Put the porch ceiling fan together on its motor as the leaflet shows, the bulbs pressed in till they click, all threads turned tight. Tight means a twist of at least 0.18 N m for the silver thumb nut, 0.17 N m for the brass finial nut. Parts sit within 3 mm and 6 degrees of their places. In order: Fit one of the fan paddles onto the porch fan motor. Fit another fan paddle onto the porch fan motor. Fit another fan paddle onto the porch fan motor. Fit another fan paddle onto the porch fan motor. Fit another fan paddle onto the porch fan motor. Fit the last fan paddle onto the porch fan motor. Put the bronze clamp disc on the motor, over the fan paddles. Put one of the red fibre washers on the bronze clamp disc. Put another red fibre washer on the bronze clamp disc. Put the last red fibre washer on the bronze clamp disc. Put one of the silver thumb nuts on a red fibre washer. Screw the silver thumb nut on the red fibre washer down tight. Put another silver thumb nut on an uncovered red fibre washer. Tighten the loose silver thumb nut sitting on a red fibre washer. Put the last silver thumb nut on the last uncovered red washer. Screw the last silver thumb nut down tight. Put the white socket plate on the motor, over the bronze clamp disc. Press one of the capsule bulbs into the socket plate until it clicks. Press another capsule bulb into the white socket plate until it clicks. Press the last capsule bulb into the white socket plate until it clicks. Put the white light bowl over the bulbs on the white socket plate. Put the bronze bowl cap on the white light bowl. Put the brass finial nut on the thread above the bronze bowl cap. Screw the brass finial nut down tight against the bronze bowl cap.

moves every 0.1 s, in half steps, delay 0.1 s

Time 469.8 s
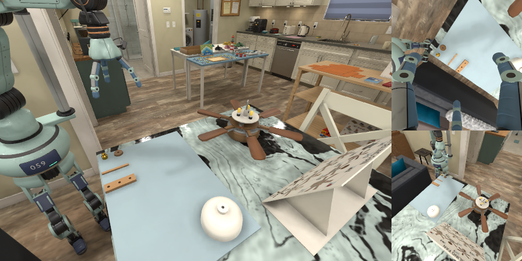C535 R428559396500600500563500422142t500418647i571541646m429541647e342503405

B509496502
B509496502
B509496502
B508496502
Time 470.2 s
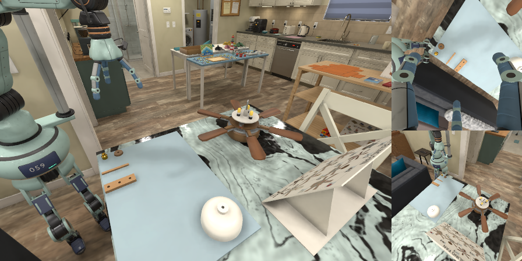C535 R430559393500600500563500423142t500418647i571541646m429541647e344503401

B508496502
B507497502
B506498502
B505498501
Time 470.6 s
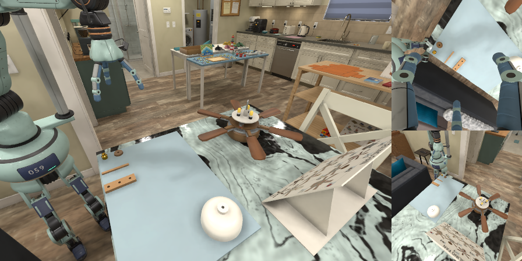C535 R432559390500600500564500423142t500418647i571541646m429541647e346503398

B503498501
hold
hold
hold
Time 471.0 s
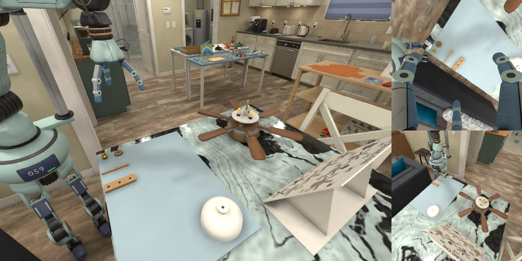C535 R433559389500600500564500423142t500418647i571541646m429541647e346503397

hold
hold
hold
hold
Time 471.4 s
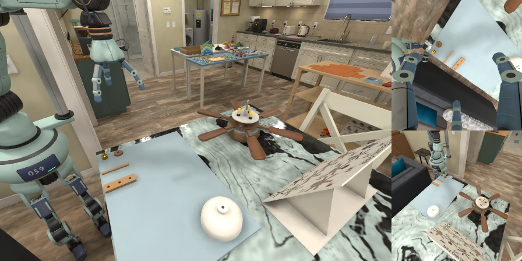C535 R432559389500600500564500423142t500418647i571541646m429541647e346503397

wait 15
B501501500
B507505502
B516511506
B522516508
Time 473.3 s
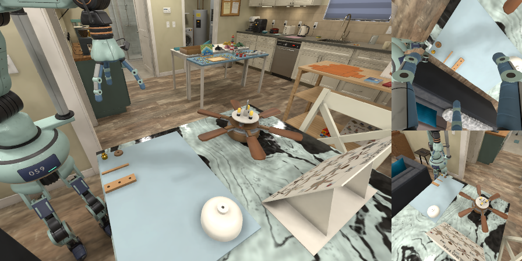C535 R434559390501600500564500423142t500418647i571541646m429541647e348503397

B520514506
B511507503
B506499502
B511493503
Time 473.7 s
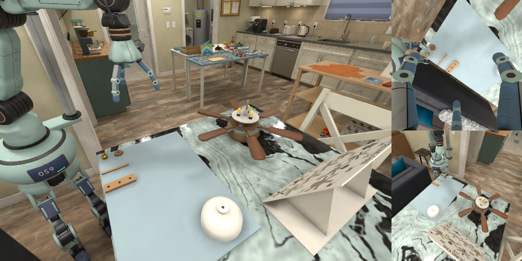C535 R445560391500600500566500425142t500418647i571541646m429541647e357503397

B522488506
B533484508
B541481510
B548478512
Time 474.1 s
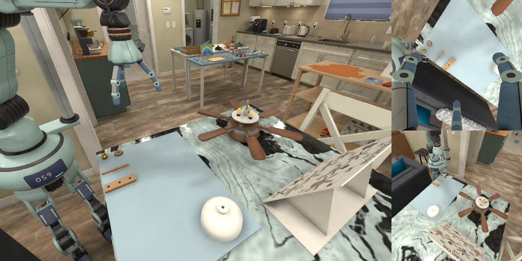C535 R449559382500600500567500426142t500418647i571541646m429541647e361503389

B553476513
B557474514
B559473514
B560473515
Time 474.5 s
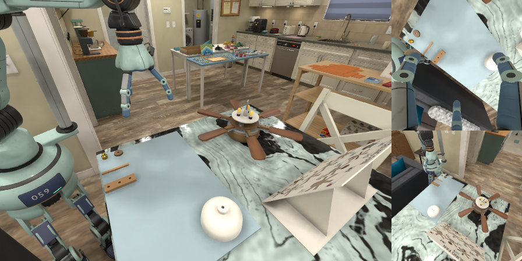C535 R462559364500600500570500429142t500418647i571541646m429541647e373503368

B559473515
B556474514
B552476513
B547478512
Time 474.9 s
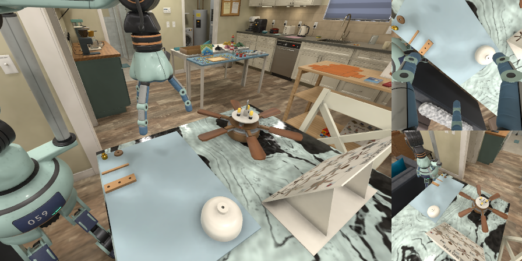C535 R476560346500600500573500432142t500418647i571541646m429541647e388503345

B541481510
B532486507
B523490506
B513494504
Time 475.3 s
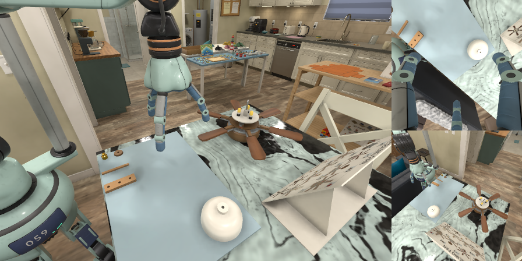C535 R486560334500600500575500434142t500418647i571541646m429541647e399503330

hold
hold
hold
hold
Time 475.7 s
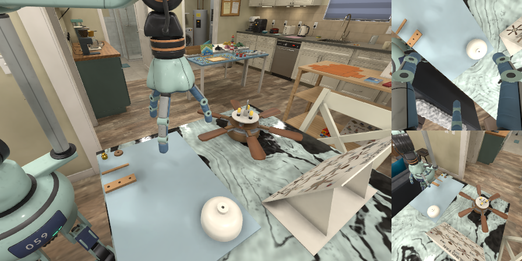C535 R487559333500600500575500434142t500418647i571541646m429541647e401503327

hold
hold
hold
R516522496
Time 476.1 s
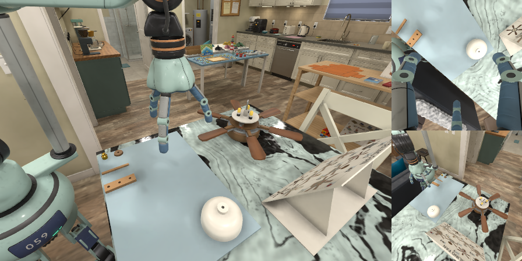C535 R487559333500600500575500434142t500418647i571541646m429541647e401503327

R534548489500502500500
R552570485500504500500
R560582483500504500500
R562588482500504500500
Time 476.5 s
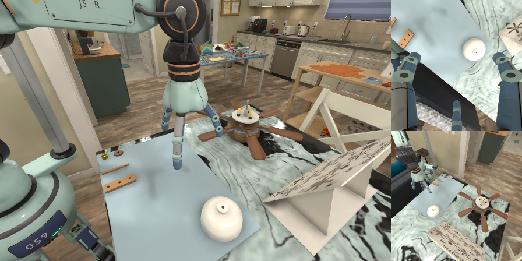C535 R496571330500600500574500433142t500418647i571541646m429541647e408508327

R561588480500504498500
R562588482500504498500
R562588482500504498500
R554590484
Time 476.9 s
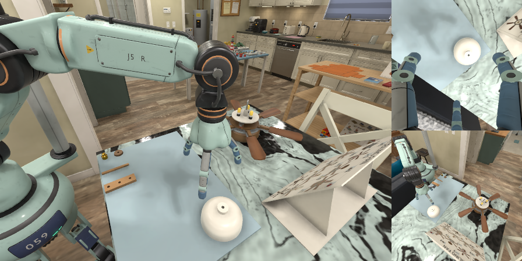C535 R509590326499600500572501431142t500418647i571541646m429541647e421520326

R544590487500502498500
R531586490500502498500
R521586495500502498500
R512582497
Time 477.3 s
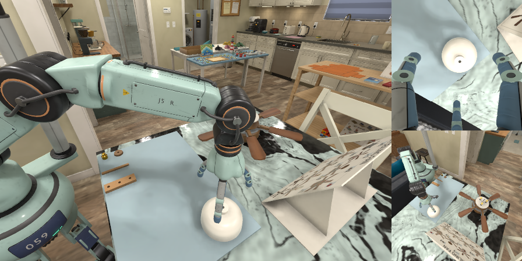C535 R518610324499600500571500430142t500418647i571541646m429541647e432533325

R504576499
R500564500
R500550500
R500526500
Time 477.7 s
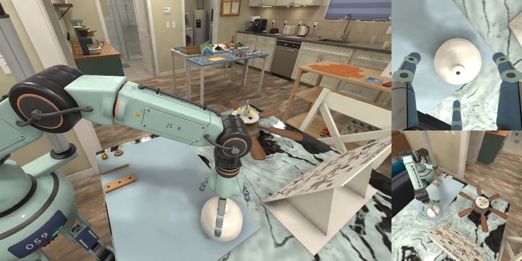C535 R519626324500600500571500429142t500418647i571541646m429541647e435539324

R500508500
hold
hold
R502520501
R503540503
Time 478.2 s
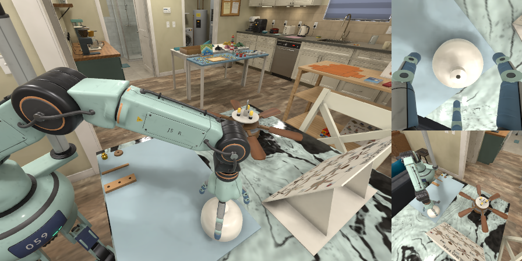C535 R519628323500600500571500429142t500418647i571541646m429541647e436540324

R502546501
R502542500
R500532500
R500524500
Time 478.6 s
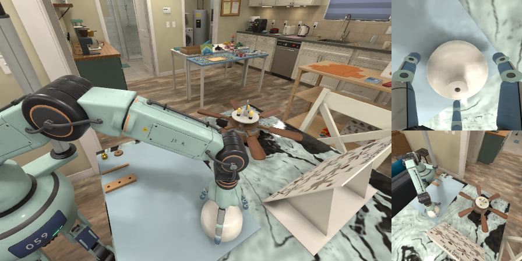C535 R519637324500600500571500429142t500418647i571541646m429541647e438545324

R500512500
hold
hold
hold
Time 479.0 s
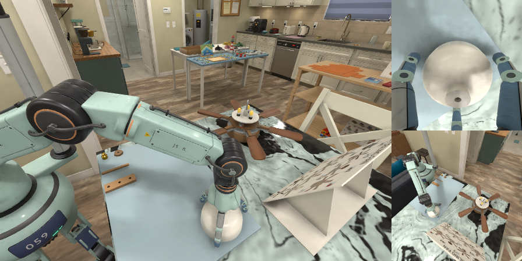C535 R519640324500600500571500429142t500418647i571541646m429541647e438546324

Rt500505500i495497500m504498500
hold
Rt500505500m504498500
Rt500503500i496498500m503498500
Rt500503500i496497500m503498500
Rt500503500i496497500m503498500
Rt500503500i496498500m503498500
Rt500503500i496498500m503498500
Rt500503500i496498500m503498500
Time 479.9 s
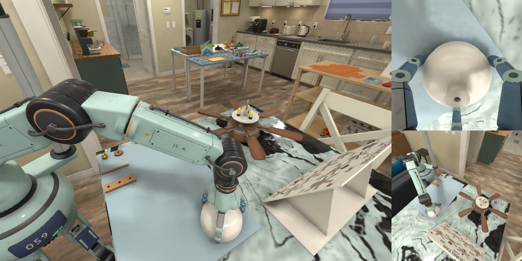C535 R519640324500600500571500429128t500427647i561535647m437536647e438546324

Rt500503500i500501500m499501500
Rt500504501i493496501m506497501
Rt500518502i475485501m525486502
Rt500531501i458475496m543475498
Rt500536499i453473493m547473494
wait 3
Rm546474494
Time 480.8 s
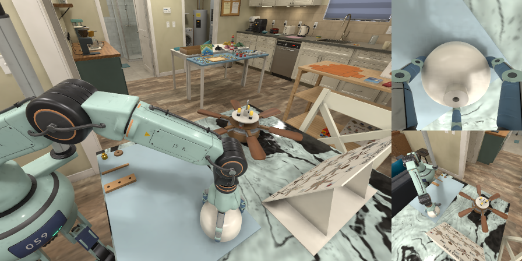C535 R519640324500600500571500429120t500431647i558533647m440534647e438546324

hold
R500500500
R500490500
R500474500
R500448500
R500424500
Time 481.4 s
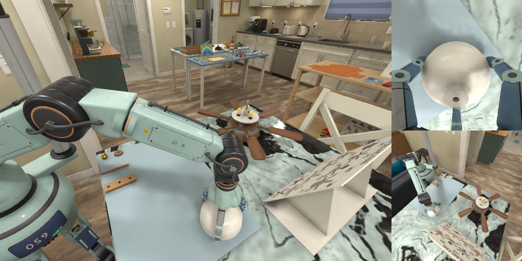C535 R519636324500600500571500429120t500431647i558533647m440534647e438545324

R500408500
R496404501
R488402501
R480402501
